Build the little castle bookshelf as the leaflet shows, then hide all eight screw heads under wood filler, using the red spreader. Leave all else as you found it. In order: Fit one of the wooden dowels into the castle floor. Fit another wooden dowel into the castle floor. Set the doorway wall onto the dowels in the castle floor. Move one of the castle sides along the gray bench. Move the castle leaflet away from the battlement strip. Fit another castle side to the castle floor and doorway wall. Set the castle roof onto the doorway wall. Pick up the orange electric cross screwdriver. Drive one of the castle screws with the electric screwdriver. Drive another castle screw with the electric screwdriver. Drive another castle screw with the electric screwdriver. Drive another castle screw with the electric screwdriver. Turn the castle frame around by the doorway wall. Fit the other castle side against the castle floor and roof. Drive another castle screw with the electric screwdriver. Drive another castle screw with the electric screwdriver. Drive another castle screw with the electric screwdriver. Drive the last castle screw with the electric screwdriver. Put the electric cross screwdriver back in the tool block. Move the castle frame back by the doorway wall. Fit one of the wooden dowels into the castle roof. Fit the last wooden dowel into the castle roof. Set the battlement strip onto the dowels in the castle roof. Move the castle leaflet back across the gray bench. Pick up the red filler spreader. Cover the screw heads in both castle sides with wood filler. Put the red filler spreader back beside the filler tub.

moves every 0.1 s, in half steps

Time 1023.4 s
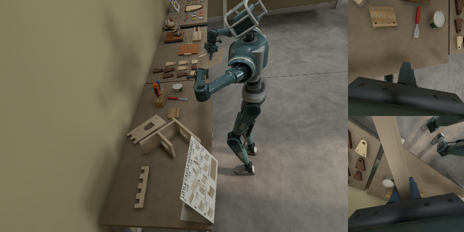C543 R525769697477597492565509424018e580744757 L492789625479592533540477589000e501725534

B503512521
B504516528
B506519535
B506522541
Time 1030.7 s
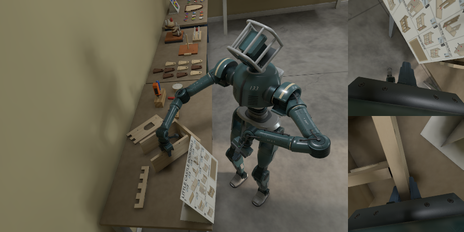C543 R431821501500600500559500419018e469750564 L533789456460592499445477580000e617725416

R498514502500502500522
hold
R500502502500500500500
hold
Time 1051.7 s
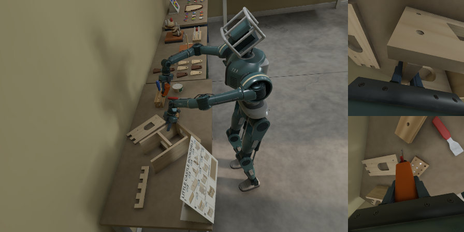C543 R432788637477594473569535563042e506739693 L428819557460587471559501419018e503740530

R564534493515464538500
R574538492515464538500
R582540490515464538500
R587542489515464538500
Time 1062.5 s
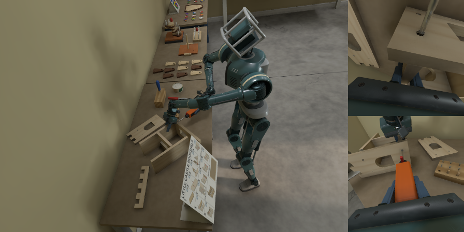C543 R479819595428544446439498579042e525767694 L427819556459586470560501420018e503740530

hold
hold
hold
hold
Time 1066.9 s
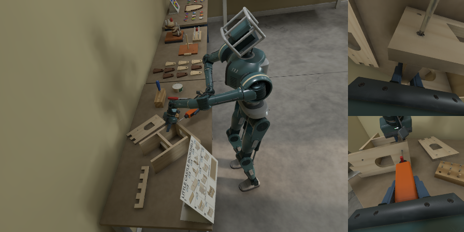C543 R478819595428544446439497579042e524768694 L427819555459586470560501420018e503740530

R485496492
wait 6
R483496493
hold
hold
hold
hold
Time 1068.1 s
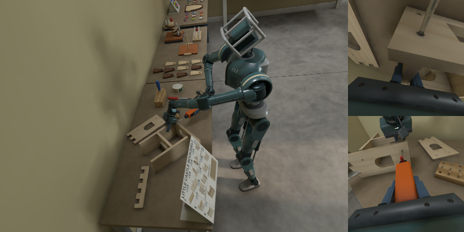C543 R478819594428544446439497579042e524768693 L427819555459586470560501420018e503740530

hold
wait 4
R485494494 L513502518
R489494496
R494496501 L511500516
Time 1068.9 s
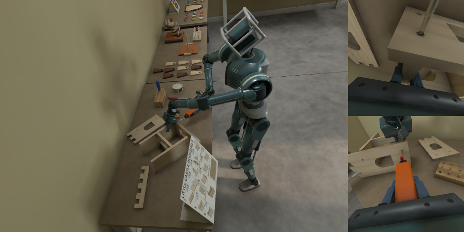C543 R478818594428544446439497579042e524768693 L427819555459586470560501420018e503740530

R501496506
R513496514 L508498513
R521496519
R523496518
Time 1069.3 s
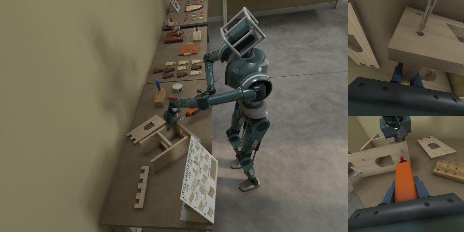C543 R481818597427543447440498580042e526767696 L428819557459586471559501419018e503740530

R518498513
hold
R504500501
hold
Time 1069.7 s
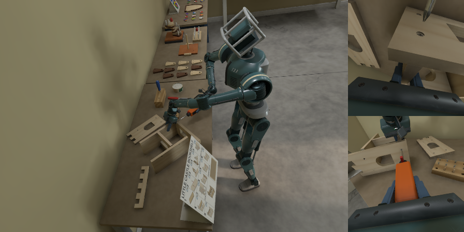C543 R483818598427543447440498580042e528766697 L428819557459586471559501419018e503740530

hold
R515498516500502498500
R523496529497506494500
R500492536493516481500
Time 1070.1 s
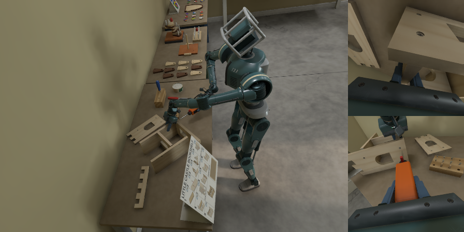C543 R485818602427546449443502582042e530765699 L428819557459586471559501419018e503740530

R466486538487528470500
R446480540486534464500
R442476540485536462500
R444472542483534462500 L500498500
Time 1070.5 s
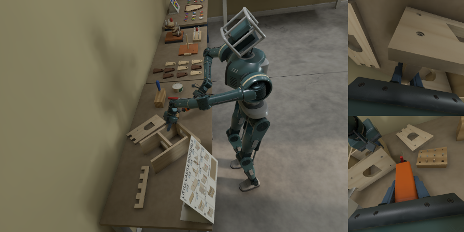C543 R474814611431561461469523592042e527758702 L428819557459586471559501419018e503740530

R445470546483534462500
R444466554485536462500
R445462558485536462500
R448462562485536462500
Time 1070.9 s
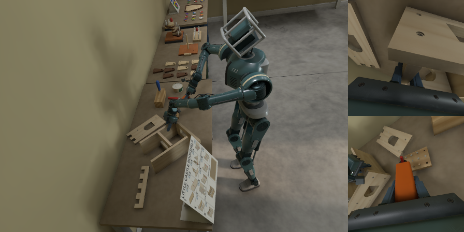C543 R462806623442576470503538592042e525748704 L428819557459586471559501419018e503740530

R448460566485536462500
R450458565483536462500
R454458565483536462500
R457460560485534462500
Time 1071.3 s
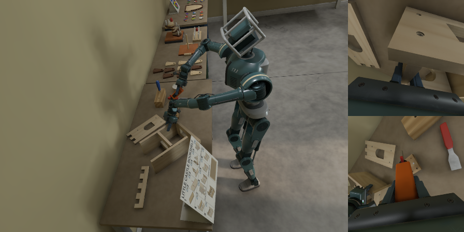C543 R451798637458587474538543582042e524740706 L428819557459586471559501419018e503740530

R458460554485534462500e478478492
R461460543483536462500
R463462533483536462500
R467468520485534462500
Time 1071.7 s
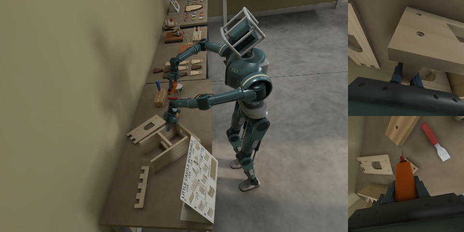C543 R442790646478593472569536563042e518737703 L428819557459586471559501419018e503740530

R468470505485534462500
R476476490485534462500
R482480477485534462500
R489488459485534462500
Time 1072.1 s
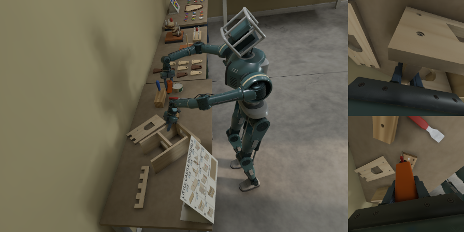C543 R438785643497593464590518539042e508738695 L428819557459586471559501419018e503740530

R497494446488534464500
R502496451491526473500
R504498465493516483500
R503498483494508491500
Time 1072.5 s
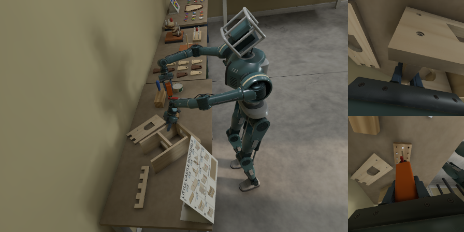C543 R438785633508590457597502523042e502739688 L428819557459586471559501419018e503740530

hold
hold
hold
R502508502
R502520502
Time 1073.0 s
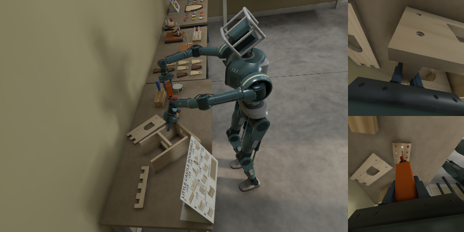C543 R438786633508590457597502522042e502740687 L428819557459586471559501419018e503740530

R502526502
R502528500
R502522500
R502512500
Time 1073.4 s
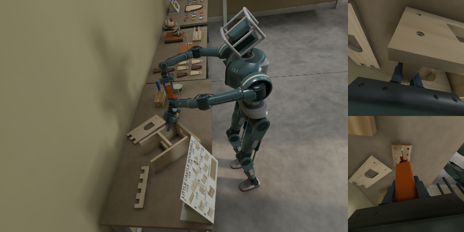C543 R438792633508590457597502523042e502742687 L428819557459586471559501419018e503740530

hold
hold
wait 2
R500498502
R500500502
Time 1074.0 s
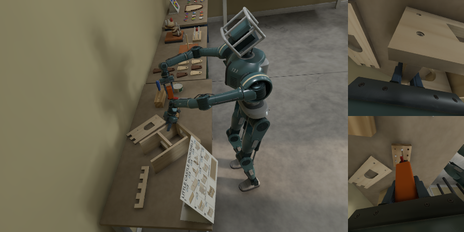C543 R438792634508590457597502523042e502743687 L428819557459586471559501419018e503740530

R500504502
R500508500
R500508500
R500506500
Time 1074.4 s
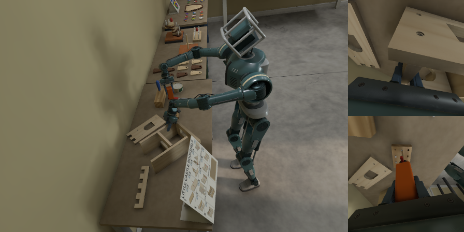C543 R438794634508590457597502523042e502743687 L428819557459586471559501419018e503740530

R500504500
hold
hold
R500494500
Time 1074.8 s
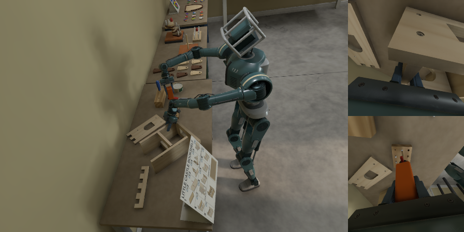C543 R438794634508590457597502523042e502743687 L428819557459587471559501419018e503740530

R500482500
R500464500
R500454500e497474505
R502460500e494476503
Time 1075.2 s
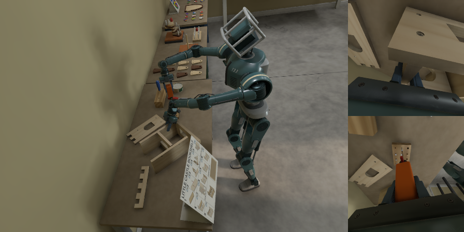C543 R438787634508590457597502522042e502741688 L428819557459587471559501419018e503740530

R502472500e498488502
R500486502
R500494502
hold
hold
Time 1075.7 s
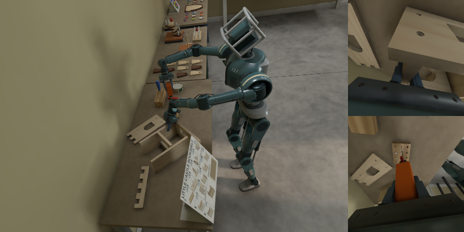C543 R438785634508590457597502523042e502739688 L428819557459587471559501419018e503740530

R500484500502500500500
R496472499504500501500
R480470489513494506500
R465476484522490510500
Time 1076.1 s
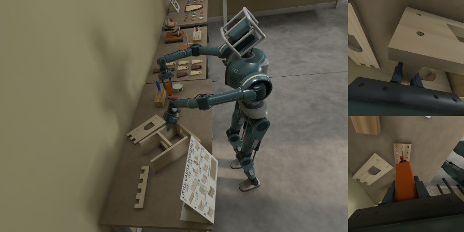C543 R437781633507592461597503524042e500737686 L428819557459587471559501419018e503740530

R458480479529488513500
R458482481531486515500
R460484480531484517500
R462486480531484517500
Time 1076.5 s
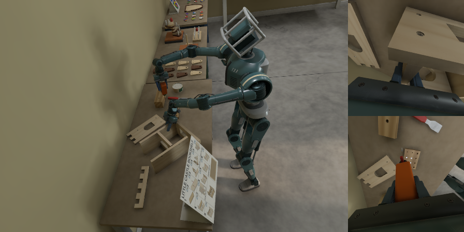C543 R428778629500599483594506535042e492732675 L428819557459587471559501419018e503740530

R466490481529482517500
R473492482527480516500
R477494486525480516500
R482496487525478518500
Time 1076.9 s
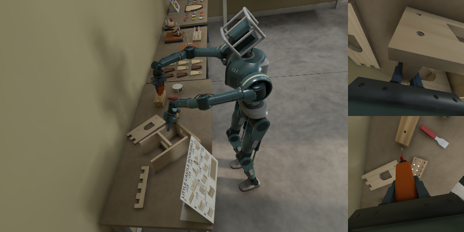C543 R421776625489599503587508549042e488729666 L428819557459587471559501419018e503740530

R486500488523476518500
R490500490521476519500
R497502492521474519500e501494504
R501504494519472517500e507492515
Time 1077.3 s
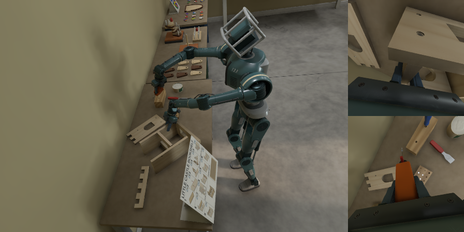C543 R419777623474595516575509566042e488728665 L428819557459587471559501419018e503740530

R506508497517472517500
R508510499515472518500
R514512502513470516500
R519514505513470516500
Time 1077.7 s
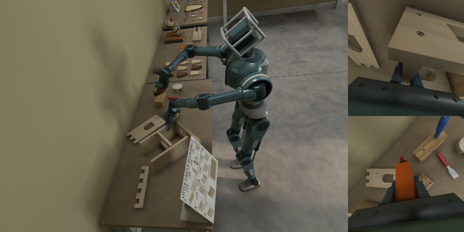C543 R421779622458589520557509581042e490728670 L428819557459587471559501419018e503740530

R523516506513470518500
R525518506511468518500
R530518507509468517500
R534520510509468517500
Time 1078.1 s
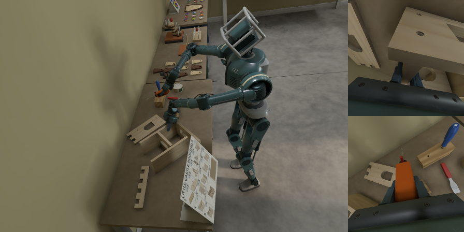C543 R426784624443580515536508593042e495730680 L428819557459587471559501419018e503740530

R536524510507468517500
R539526512505468515500
R542526511505468515500
R546526508505466517500
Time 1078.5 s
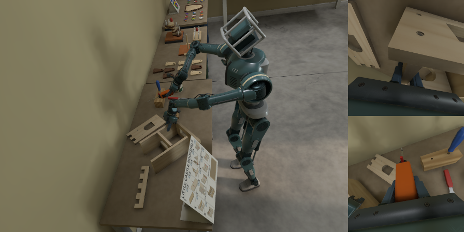C543 R434789626431572503511507599042e503733691 L428819557459587471559501419018e503740530

R548528508503466518500
R548528508501466516500
R550530508501468516500
R550530506501468518500
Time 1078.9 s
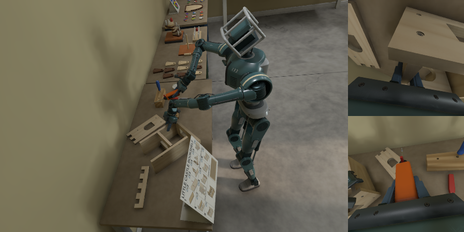C543 R445796628424563486485505599042e514736701 L428819557459587471559501419018e503740530

R551532501499466518500
R551532500497466517500
R552532497497466517500
R554532495497468519500
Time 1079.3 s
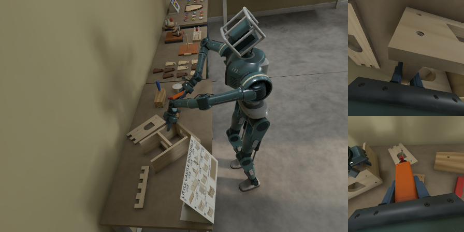C543 R456803628423553465461503592042e525739707 L428819557459587471559501419018e503740530

R559540490499470516500
R566548483498474514500
R572558471498480511500
R574564459497486507500e484544480
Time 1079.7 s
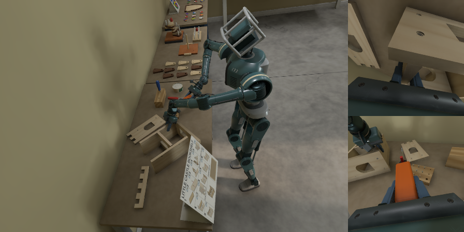C543 R470815625426545450444499583042e530744708 L428819557459587471559501419018e503740530

R568564448499494504500
R561562439
R555562430
R549558429500498502500
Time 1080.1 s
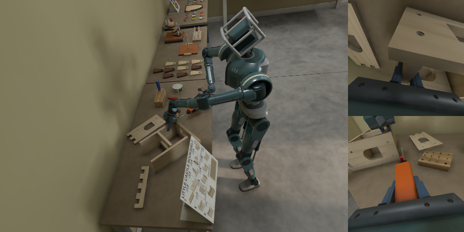C543 R483829612427544448442499581042e524759699 L428819557459587471559501419018e503740530

R539546441
R527532457
R514514477500500500500
hold
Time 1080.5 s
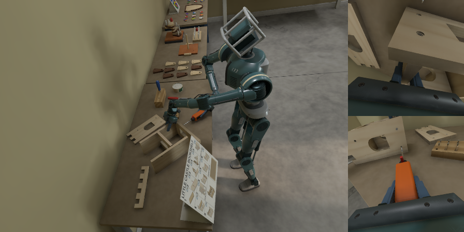C543 R489837602427544448441498581042e522769691 L428819557459587471559501419018e503740530

hold
hold
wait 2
R498498502
hold
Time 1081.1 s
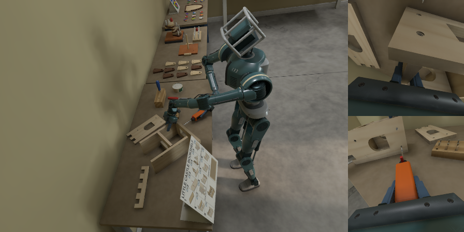C543 R489836603427544448441498581042e522769692 L428819557459587471559501419018e503740530

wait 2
R500498498
R495498497
R491498493
R489498494
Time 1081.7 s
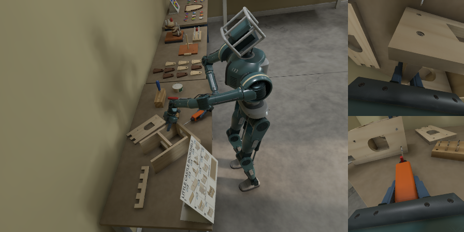C543 R488836602427544448441498581042e522769691 L428819557459587471559501419018e503740530

R489498494
R493500495
hold
R500498500
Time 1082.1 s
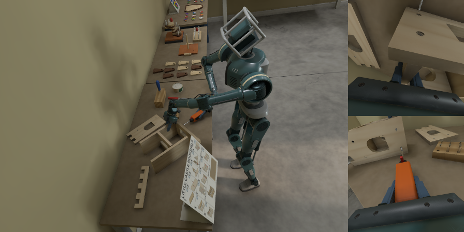C543 R486837601427544448441498581042e521769690 L428819557459587471559501419018e503740530

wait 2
R500498498
R497498496
R493498495
R491496493
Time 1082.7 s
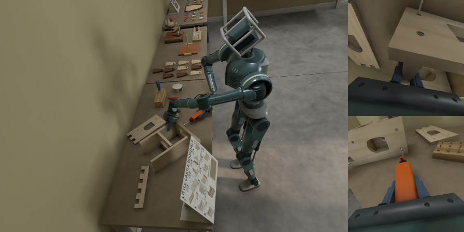C543 R485836600427544448441498581042e521769690 L428819557459587471559501419018e503740530

R493496493
hold
R498498498
hold
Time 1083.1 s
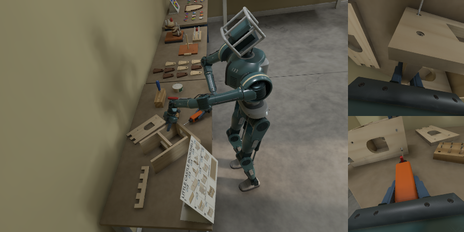C543 R485836600427544448441498581042e520769689 L428819557459587471559501419018e503740530

hold
R493498495
R488498492e488500492
R484496489 L503498504
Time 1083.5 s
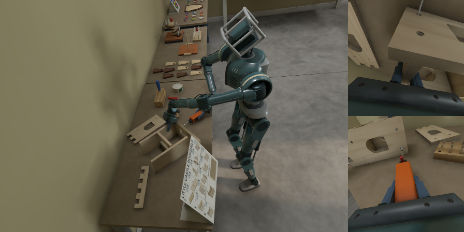C543 R484837599428545448441498581042e519769689 L427819556460587471560501420018e503740530

R479494485
R486498488 L505500505
R488498492 L505500505
R491496495 L507502505
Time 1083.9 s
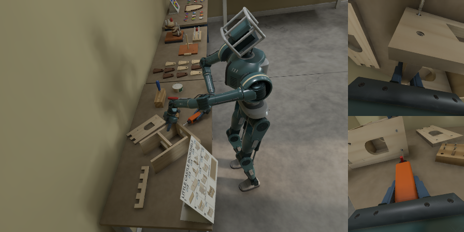C543 R481837597427544448441498581042e518770687 L428819557460587471559501419018e503740530

R491496493 L507502507
Le499492504
R489496496
hold
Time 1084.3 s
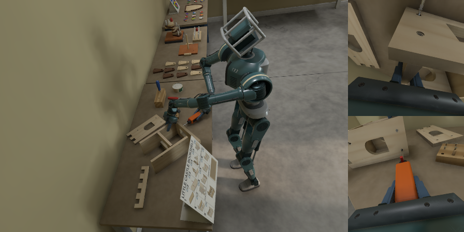C543 R481837597427544447441498580042e518770687 L428819557460587471559501419018e502739530

hold
R489496494
hold
hold
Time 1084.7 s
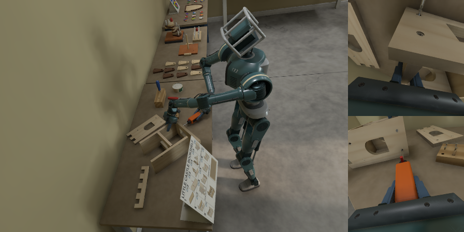C543 R481837597427544447440498580042e517770687 L428819557460587471559501419018e502739530

hold
hold
hold
R489496496
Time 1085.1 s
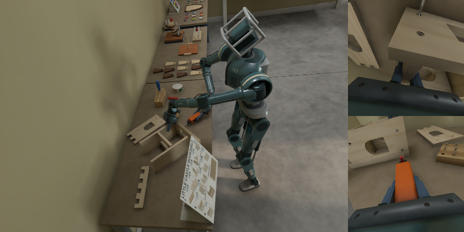C543 R481837597427544447440498580042e517770687 L428819557460587471559501419018e502739530

hold
hold
hold
hold
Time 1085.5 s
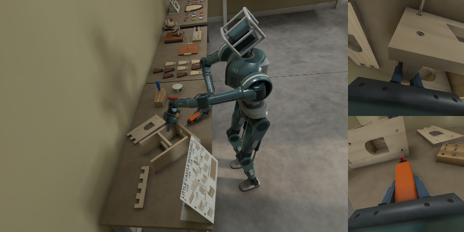C543 R481837597428544447440498580042e517770687 L428819557460587471559501419018e502739530

hold
R489496496
R489496494
R486496492
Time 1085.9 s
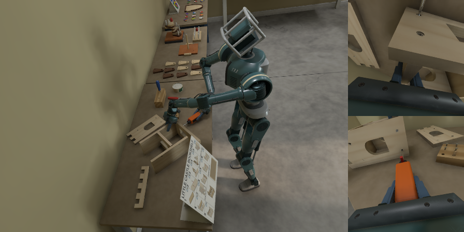C543 R481837596428544447440498580042e517770687 L428819557460587471559501419018e502739530

hold
hold
R487496494
hold
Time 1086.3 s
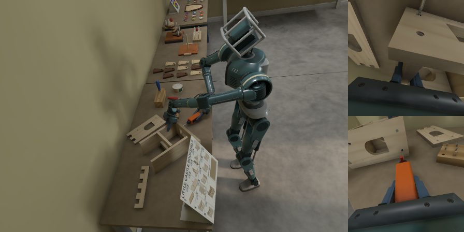C543 R480837596427544447440498580042e517770686 L428819556459587471560501420018e502739530

R487496494
hold
R487496494
hold
